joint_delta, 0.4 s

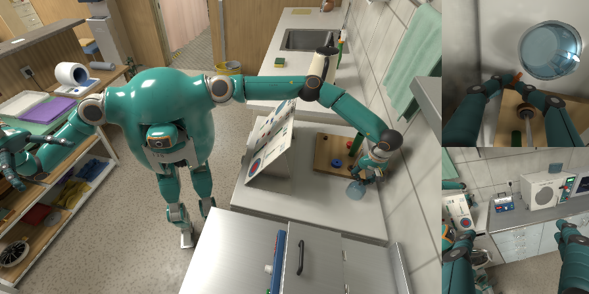R joints 28 55 47 131 -69 93 -87, 330 -278 372, 54 76 -37, 80 -60 -6, 126, tips 0 -75 146, 12 74 147, -12 74 147. L joints 54 92 -75 50 -69 73 -141, 329 737 25, -9 5 -99, -34 -94 -2, 12, tips 0 8 144, 12 -12 149, -12 -32 147. Torso joints 479. Base. Camera 791 148 777, -71 6 -70, 15 99 -7

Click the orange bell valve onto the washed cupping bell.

L502512500521492492514488t500496498i500506498m500500500 B500500500
